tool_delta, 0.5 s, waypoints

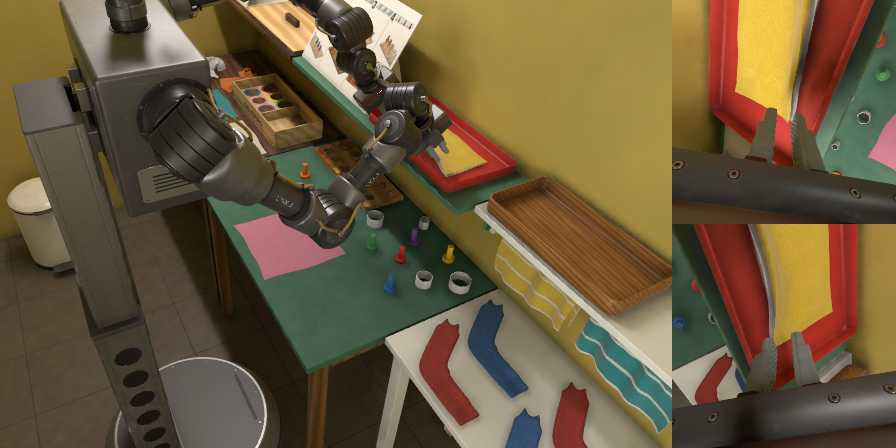R 284 720 1102, 52 80 29, 71 -60 38, 17. L 184 721 1285, 53 80 28, -71 60 -38, 17. Base. Camera 1155, 3 66 75, 100 -5 0

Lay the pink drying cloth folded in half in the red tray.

R500462454496500500518 L500537453504500500516 B500500500
